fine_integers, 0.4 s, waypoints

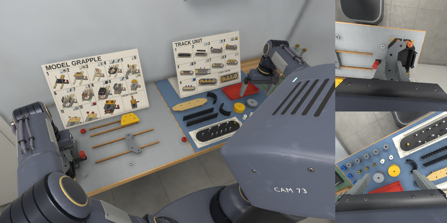R 410 -453 162, 0 0 -100, 34 94 0, 110. L 402 385 128, 0 0 -100, -1 100 0, 27. Base. Camera -43 204 749, 61 -29 -73, -39 -92 4
41038,-45347,16157,5467,30928,47,11000,40222,38479,12785,102,-31389,66,2708,0,0,0

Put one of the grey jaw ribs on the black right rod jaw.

41026,-45339,16164,5464,30925,64,11000,40287,38384,12650,91,-31402,73,0,-3,-14,0
